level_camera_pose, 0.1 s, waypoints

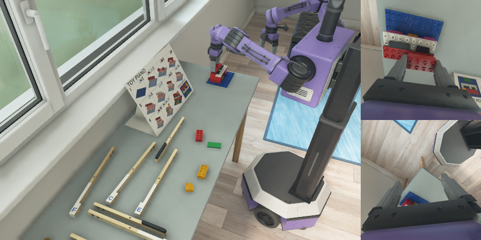R 488 862 1566, 0 100 0, 40 0 -92, 94. L 192 938 1531, 0 100 0, -40 0 -92, 62. Base. Camera 1763, -1 66 75, 100 1 0
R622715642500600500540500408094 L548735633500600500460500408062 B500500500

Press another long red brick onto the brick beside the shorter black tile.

R622715641500600500540500409094 L548735633500600500460500408052
